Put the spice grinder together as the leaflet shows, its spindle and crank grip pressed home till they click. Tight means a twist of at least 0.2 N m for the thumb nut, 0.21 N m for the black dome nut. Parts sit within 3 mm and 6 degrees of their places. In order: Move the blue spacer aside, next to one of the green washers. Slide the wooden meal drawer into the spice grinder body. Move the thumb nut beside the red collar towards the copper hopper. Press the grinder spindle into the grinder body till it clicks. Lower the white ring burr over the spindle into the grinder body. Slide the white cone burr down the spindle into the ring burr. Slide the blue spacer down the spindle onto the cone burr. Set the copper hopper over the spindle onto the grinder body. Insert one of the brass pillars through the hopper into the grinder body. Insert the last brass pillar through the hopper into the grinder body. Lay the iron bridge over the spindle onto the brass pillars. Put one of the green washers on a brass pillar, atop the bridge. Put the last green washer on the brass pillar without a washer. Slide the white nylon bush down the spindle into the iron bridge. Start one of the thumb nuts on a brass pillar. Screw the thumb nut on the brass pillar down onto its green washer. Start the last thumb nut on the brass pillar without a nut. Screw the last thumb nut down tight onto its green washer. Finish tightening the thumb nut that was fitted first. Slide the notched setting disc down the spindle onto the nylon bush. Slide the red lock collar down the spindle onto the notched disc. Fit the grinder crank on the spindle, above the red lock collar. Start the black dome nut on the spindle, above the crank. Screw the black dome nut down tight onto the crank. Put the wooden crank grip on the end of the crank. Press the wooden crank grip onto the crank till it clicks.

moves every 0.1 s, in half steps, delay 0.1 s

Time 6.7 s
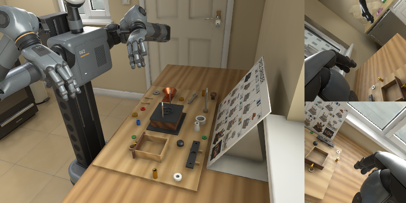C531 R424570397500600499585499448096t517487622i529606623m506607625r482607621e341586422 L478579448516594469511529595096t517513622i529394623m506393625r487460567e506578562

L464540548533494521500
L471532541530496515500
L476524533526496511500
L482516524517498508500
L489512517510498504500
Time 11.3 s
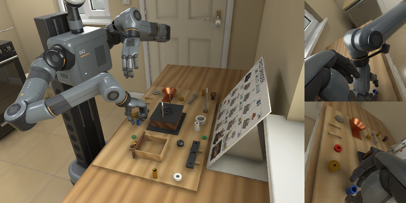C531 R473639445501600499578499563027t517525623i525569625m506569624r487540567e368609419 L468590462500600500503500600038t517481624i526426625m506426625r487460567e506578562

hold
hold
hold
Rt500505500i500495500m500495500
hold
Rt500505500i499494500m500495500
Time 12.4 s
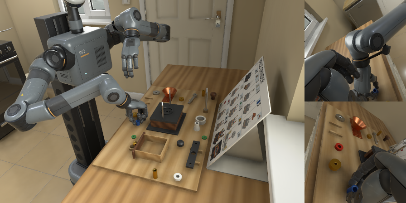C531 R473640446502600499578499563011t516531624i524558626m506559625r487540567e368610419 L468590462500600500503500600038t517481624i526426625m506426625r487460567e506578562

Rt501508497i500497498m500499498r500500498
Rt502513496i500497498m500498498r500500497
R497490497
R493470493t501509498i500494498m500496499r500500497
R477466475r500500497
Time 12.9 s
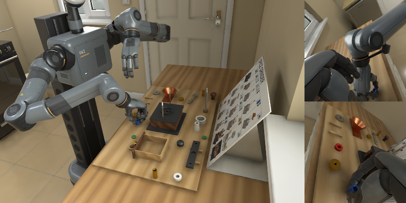C531 R472637445502600499578499563009t517533623i525559625m506560624r487540563e368609419 L468590462500600500503500600038t517481624i526426625m506426625r487460567e506578562

R456480448r500500497
R449500441
R462516456m500496498r500500497
R480524475500500500500
R494524492
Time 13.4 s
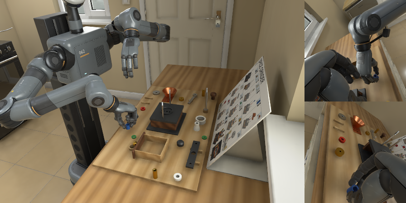C531 R462638434502600499578499563009t517533623i525559625m506559624r487540559e357605419 L468590462500600500503500600038t517481624i526426625m506426625r487460567e506578562

R500516500r500501498
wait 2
R500500500r500502499
hold
Rt500505499i500497499m500498499r500501500
Rt500501500i500499500m500499500r500499501
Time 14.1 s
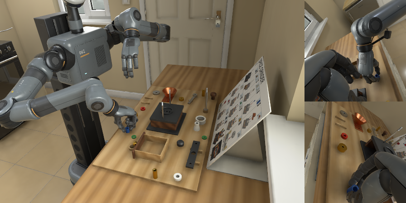C531 R462640433502600499578499563009t517533623i525559625m506559624r486543556e357606420 L468590462500600500503500600038t517481624i526426625m506426625r487460567e506578562

R500498500t500499500i500501500m500501500 L500512500
Rt500499500i500502500m500502500r500499500 L500536500
R500486500t500498500i500503500m500503500 L501564499
R503466497500498500500t500497500i500503500m500503500 L503588500501502499500
R514452480500490500500t500492500i501510500m500509500r500499504 L503602500
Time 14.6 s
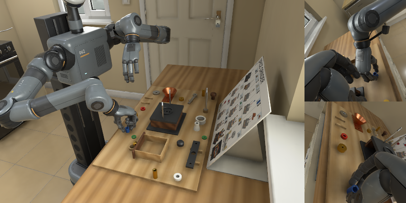C531 R462638433502600499578499563015t517530624i525561625m506562624r487542557e357605419 L468600462500600500503500600038t517481624i526426625m506426625r487460567e506584564

R534452452500476500500t500487500i501514500m500513500r500499505 L501610499
R550462432500464500500t500483500i502517500m500517500r500499505 L501610499
R562478420499456501500t500482500i502517500m500518500r500500506 L503610500
R563488416499454501500t500482500i502517500m500518500 L501598501
R562490418499454501500t500482500i502517500m500518500 L501576501
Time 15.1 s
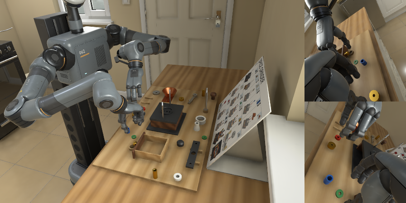C531 R474628418502600499557499582058t517509624i527583625m506584624r487540564e383603416 L469629462500600501504499600038t517481624i526426625m506426625r487460567e505599569

R549498433499462501500t501483499i502516500m500517500 L500548500
R532512456497474500500t501487498i501512499m500515500r500500501 L500522500
R518518476497486500500i501508499m500509500 L499504501
Rt500497499
hold
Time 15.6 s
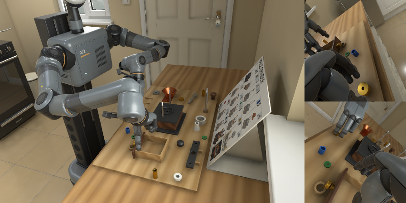C531 R483630405501600500533500594096t517488622i529605624m506607625r487541567e401598419 L469637462500600500504500600038t517481624i526426625m506426625r487460567e504602570

hold
Ri500502499
L497506500e501496501
L490516501
L490520501500498500500
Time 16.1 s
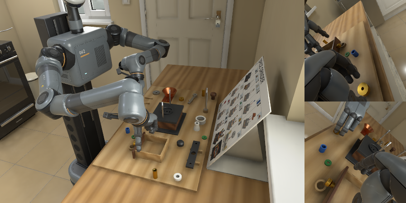C531 R483630405501600499534500594096t517487622i529603625m506607625r487541567e401598419 L468638462500600500503500600038t517481624i526426625m506426625r487460567e504602570

L494522500
L500516500
hold
L499502501
L499500501
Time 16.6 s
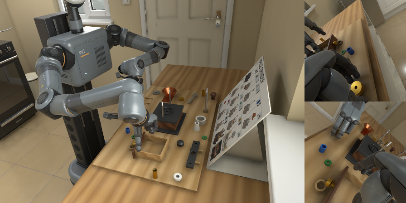C531 R483630405501600499534500594096t517487622i529603625m506607625r487541567e401598419 L467642462500600500503500600038t517481624i526426625m506426625r487460567e503604570

hold
R500510500 Lt500494500i500505500m500505500
R499530501501500499500
R499540501 Lt500494500i500505500m500505500
R499538501 Lt500495500i500505500m500505500
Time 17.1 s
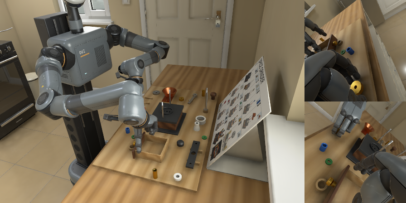C531 R483634405502600500534500594096t517487622i529602625m506607625r487541567e400600419 L467642462500600500503500600029t517476624i526430625m506430625r487460567e503604570

R500526500 Lt500496500i500505500m500505500
R500512500 Lt500496500i500505500m500505500
R499506499i500503499 Lt500500499i500505500m500502500
Ri500504499 Lt500496498i500501499m500501499
Lt500490497i500503498m500503498r500500498
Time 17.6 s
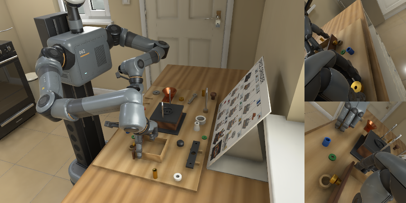C531 R483638405502600500534499594096t517486621i529605624m506607625r487541567e400602420 L467642462500600500503500600021t517473624i525436625m506435625r487460567e503604570

Rt500502501 Lt501485496i500504498m500505497r500500497
Ri500499500 L503488503i500506499m500506498
L506470506499504499500t501488497r500500497
L524462521499510499500r500500497
L553470543500520500500r500500497
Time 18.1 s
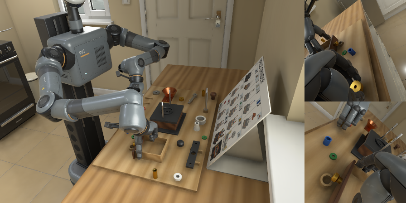C531 R483638405502600500534500594096t517487622i529606623m506607625r487541567e400602420 L468638463501600500505500600019t517470623i525435625m506435624r487460563e504601572

L574482562501528501500
Ri500499501 L583488567501530501500r500500497
L581494566500530500500
Rt500499500 L575500563500528500500
L557512548501522501500r500499498
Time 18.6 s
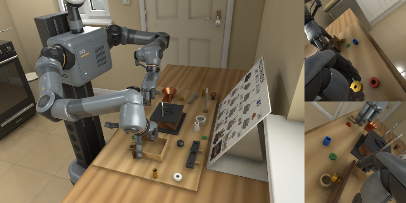C531 R483638405502600500534499594096t517487622i529607623m506607625r487541567e400602420 L488635479501600499529500596019t517470623i525435625m506435624r487460559e505594593

R500500500 L530528524503512500500
L510536507
Rt500502501 L500530500r500499499
L500518500
L500508500
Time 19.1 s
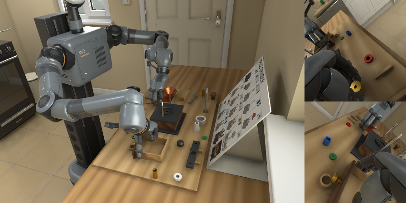C531 R483638405502600500534499594096t517487622i529607623m506607625r487541567e400602420 L493641484500600501537499593019t517470623i525435625m506435624r487458557e504596595

hold
hold
hold
Rm500495500 Lt501494499i500503499m500503499
Ri500499500 L500498500t500501500i500501500m500501500
L500496500i500499500m500499500
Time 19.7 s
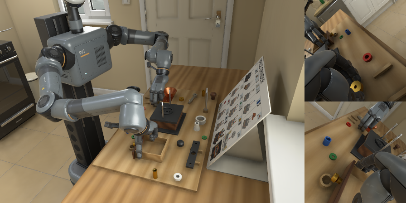C531 R483638405502600500534500594096t517487622i529607623m506604625r487541567e400602420 L494642484501600501537499593019t517471623i525435625m506435624r486458556e504596595

Rm500495500 L500492500t500501500i500498500m500498500
L500476500t500501500i500497500m500497500
Ri499495502m500501500 L503454500t500502500i500497500m500497500
Rt500514504i499489503m500495501r500500499 L506426500500498500500t500507500i501493500m500493500r500501504e507462499
R500496500t500526505i499484504m500489501r500500497 L510406496t500507500r500501505e508456494
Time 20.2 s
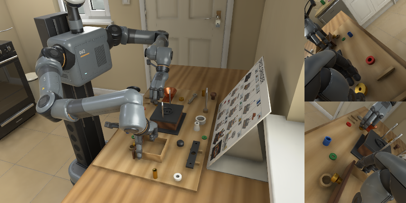C531 R483638405502600500534500594096t517487622i529604624m506602625r487541567e400602420 L494635484501600501537499593026t517474623i526431625m506431625r487458557e505591595

R500476500t501535504i499481503m500484500 L527402490500494500500r500500506e508458486
R500452500m500484500r500500497 L548410483500488500500t500503500r500501506e508460477
R500422500t502533503i499481502m500482499r500500497 L571428474499480501500r500501505
R500400503r500500497 L586450470499476501500
R499390513r500500497e507450490 L597472467500474500500
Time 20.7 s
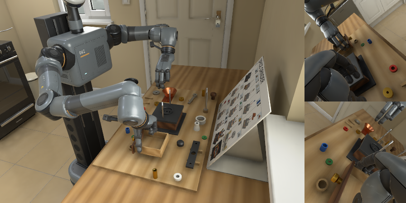C531 R483626405502600500534500594092t516491623i528600624m506600625r487541562e401596418 L506612479500600500525500597038t517480623i526426625m506426625r487460566e507582588

R496396524e496442487 L602486465500474500500
R490410547r500501497e484458487 L603494464499472499500
R486426571e476480490 L604498463499472499500
R482452589e472500492 L603498464499472499500
R481472602r500501498e467510493 L599498465499474499500
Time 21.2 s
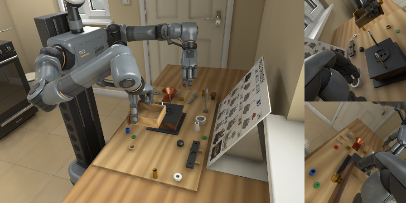C531 R481602417502600499534500594092t516491623i528600624m506600625r487542558e396588415 L534609469499600500501500600038t517481623i526426625m506426625r487460566e508580574

R478490608e472514495 L586500470500478497500
R480498609e473514496 L565500477500482497500
R480506609 L535500487
R480514606
R481540593
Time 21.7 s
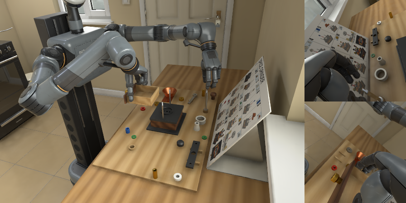C531 R475601445502600499534501594092t516491623i528600624m506600625r486542556e390591415 L551609463499600500486500599038t517481623i526426625m506426625r487460566e507578564

R485568575e484548507
R493592544e477554509
R499604518
R499602507501500499500
R497590503
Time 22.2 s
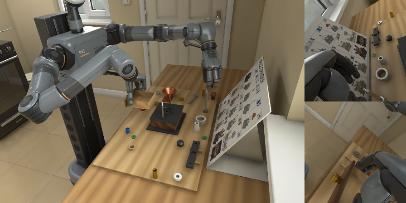C531 R473619459501600499534500594092t516491623i528600624m506600625r486542556e386601416 L551609463500600500486500599038t517481623i526426625m506426625r487460566e507578564

R499566501
R500544500
R500524500
hold
hold
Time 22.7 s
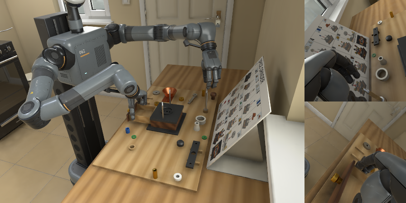C531 R473636459502600500534500594092t516491623i528600624m506600625r486542556e382607418 L551609463500600500486500599038t517481623i526426625m506426625r487460566e507578564

hold
hold
R503498500503504500500t503532504i499483503m499482500 Lt500498500i500503500m500503500
R506498500 Lt500495500i500505500m500505500
R511498497503502500500 Li500505500m500505500
R518498493 Lt500496500i500505500m500505500
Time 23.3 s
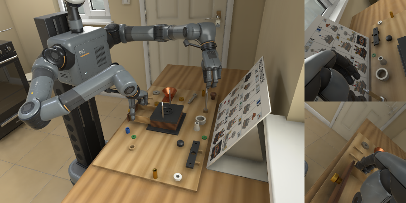C531 R474635459502600501536498593093t517491623i529600625m506600625r486542556e383608418 L551609463500600500486500599030t517477623i526430625m506430625r487460566e507578564

R530500490 Lt500497500
R535500487 Lt500499500m500501500
R539500486 Lt501491498i500505498m500504498r500500499
R540500486 Lt500499500i500501500m500501500r500500501
R531500488 Lt500495499i500503499m500503499r500500499
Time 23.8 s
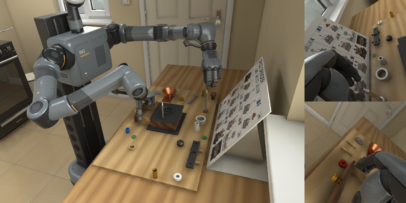C531 R484635455502600502536497593093t517491623i529601625m506600625r486542556e392608420 L551609463500600500486500599018t517470622i525436624m506435624r487460566e507578564

R521500493 Lt499503501i500498501m500499501r500500501
R511500497t501532504i499483503m499482500
R504500499 Lm500498501
hold
Ri499483503m499482500
Rt501524504i500487502m499486500
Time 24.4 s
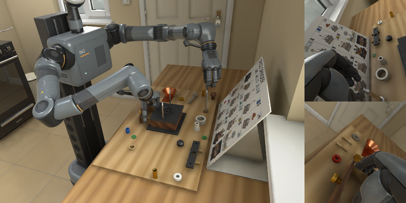C531 R487636454502600502536498593094t517490623i529601625m506600625r486542556e395608420 L551609463500600500486500599023t516473623i525434625m506433625r487460567e507578564

Rt500508502i500496501m500495500
R499496501t500499500i500501500m500501500
Rt500499500i500501500m500501500
R500492500t500499500i500501500m500502500
R500476500t500499500i500502500m500502500
R496460501t500498499i500503499m500504500
R475460509499492501500m500504500r500499503
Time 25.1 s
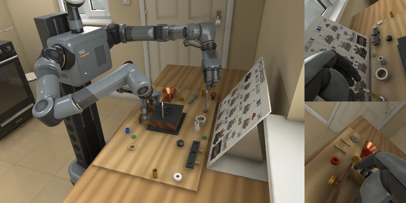C531 R486631454502600502536498593096t517487622i529604624m506604625r486542556e395606420 L551609463500600500486500599023t516473623i525434625m506433625r487460567e507578564

R453472516499486501500t501500500r500499505
R445486519497484500500r500500506
R449500517499484501500t500501501r500499506
R470502510499490501500r500499505
R490502504
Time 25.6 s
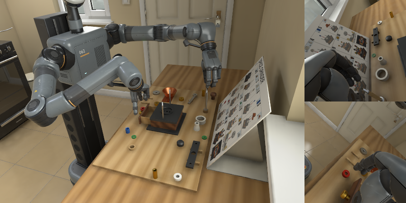C531 R475627458502600500524500597096t517487622i529602625m506606625r487541565e389605418 L550609463500600500486500599023t516473623i525434625m506433625r487460567e507578564

Rr500500502
Rr500500501
hold
R500504500t500509502i500498500m500497500
R500516500i500497500m500496500
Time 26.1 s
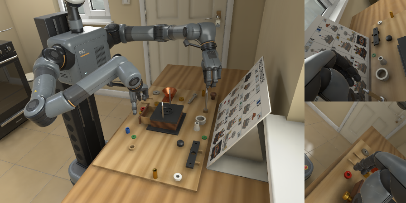C531 R475628458501600500524500597096t517489622i529601625m506606625r487541566e389605418 L551609463500600500486500599023t516473623i525434625m506433625r487460567e507578564

R500528500i500497499
R499534501i500500499m500496500
R500532500t500501500m500496500
R507524499m500496500
R517518494t500502501m500500499
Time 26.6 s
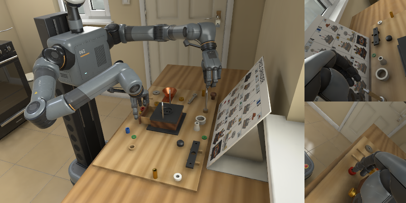C531 R475635458501600500524500597085t517496624i528597625m506599625r487541566e388608419 L551609463500600500486500599023t516473623i525434625m506433625r487460567e507578564

R531508488t499500500i500501500m500500499
R540502486t500502500m500499500
R547500484t500507501i500497501m500496501r500500499
R544500484t500513501i500494501m500493501r500500497
R531498488t500512501i500494501
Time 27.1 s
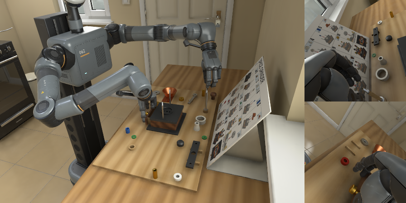C531 R486637454501600500524500597075t517503625i528595626m506596625r487541565e397608421 L551609463500600500486500599023t516473623i525434625m506433625r487460567e507578564

R517498494t500507500r500500497
R508500497t500499500i500499500r500500497
R501500499t500494499i500501499m500501499e500494497
R496498501t500492499i500502499m500502499r500500497e494494494
R487494504t500493499i500503499r500501498
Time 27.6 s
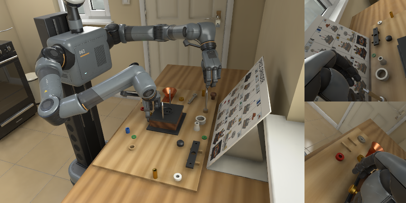C531 R488636454501600500524500597072t517505625i528593625m506593624r487541561e399607421 L551609463500600500486500599023t516473623i525434625m506433625r487460567e507578564

R480488509t500494499r500500502
R477482509t500494499i500503499m500503500r500500506
R484488504
Ri500502500r500500504
hold
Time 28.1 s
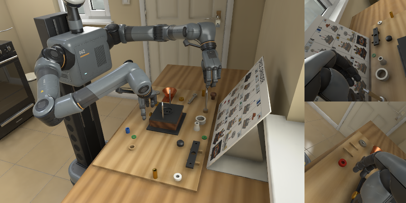C531 R484634455502600500524500597083t517497623i528597624m506597624r487541566e396606420 L551609463500600500486500599023t516473623i525434625m506433625r487460567e507578564

hold
R496480496500504500500t500505500i500495500m500496500 L496514499500498500500
R487462487500514500500t500511500i499490500m500490500 L490530499
R469470469500534500500t500513500i499489500m500487500 L492546500
R452492452501552501500t500513500i499489500m500488500 L497552500
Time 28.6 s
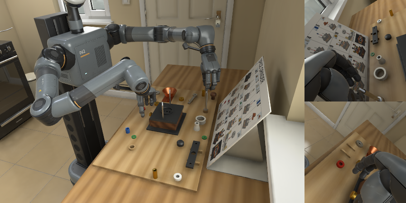C531 R481629452502600499536500593065t517506623i527588625m506588624r487541567e390604418 L550615463500600500485500599023t516473623i525434625m506433625r487460567e507581566

R444504442501560501500t500512500i499489500m500488500 L499544499
R443508441503562500500t500511500i499489500m500488500 L499530499
R443508441501562501500t500509500i499488500m500488500 L500514500
R446510447500558500500t500507500i499495500m500495500
R459518459500544500500t500502500i500495500m500496500 L500500503
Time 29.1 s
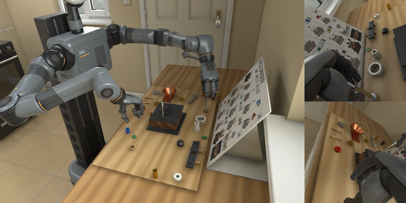C531 R466630436501600500580499559032t517522623i526572625m506571624r487541567e360598417 L549622463500600500485500599023t516473623i525434625m506433625r487460567e507585566

R472524472500530500500t500502500
R489518486
R499508496499504501500t500508499i500494499m500496499r500500498
R500502500t500501500i500499500m500499500r500499500
Ri500501500m500501500r500500501
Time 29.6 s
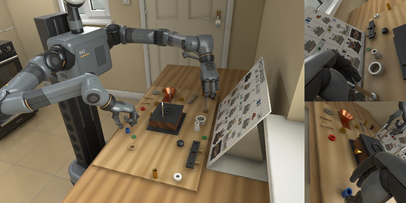C531 R462634433501600500588499548023t517527623i525566624m506567624r487540566e353596418 L550622463500600500485500599023t516473623i525434625m506433625r487460567e507585566

Rr500500501
hold
Lt500495500i500505500m500505500
hold
Lt500495500i499506500m500506500
Lt500496500i499506500m500506500
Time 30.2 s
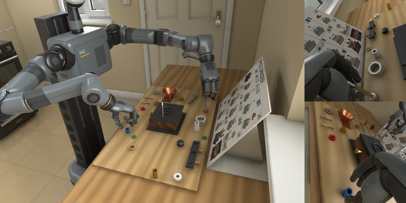C531 R462634433501600500588499548028t517524624i526569625m506569624r487540567e353596418 L550622463500600500485500599014t517469623i525438625m506438625r487460567e507585566

Lt500496500i499506500m500506500
Lt500496500i499506500m500506500
Lt500496500i499506500m500506500
Lt500498500
Lt501493498i500504498m500503498r500500499
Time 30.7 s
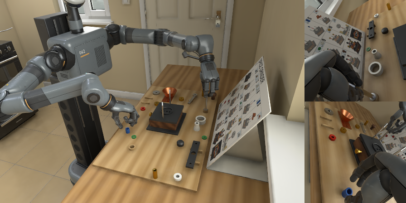C531 R462634433501600500588499548028t517524624i526569625m506569624r487540567e353596418 L549622463500600500485500599003t516465624i524446626m506446626r487460567e507585566

Lt502485495i500506497m500505496r500500497
Lt503480492i499508496m500508495
Lt502482493r500500497
L500488500t502482493i499510496m500510495r500500497
L500470500t502483494r500500497
